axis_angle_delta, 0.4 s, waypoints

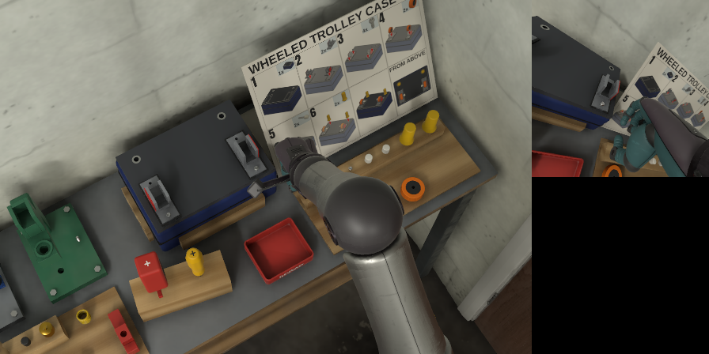R 572 123 897, 0 -1 -100, 99 12 -1, 9, tips 17 30 107, 18 64 108, 6 43 74, -10 41 66, -21 39 59. Base. Camera -82 262 2330, 42 -6 -91, -17 -99 -1

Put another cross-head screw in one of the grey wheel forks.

position: 1.9 -9.9 -5.3; rotation: 0.02 0.00 1.00 28.3; gripper: 0.9; thumb: 0.0 0.1 0.0; index: 0.0 0.0 0.0; middle: 0.0 0.0 0.0; ring: 0.0 0.0 -0.1; little: 0.0 0.0 -0.1
base: 0.0 0.0 0.0
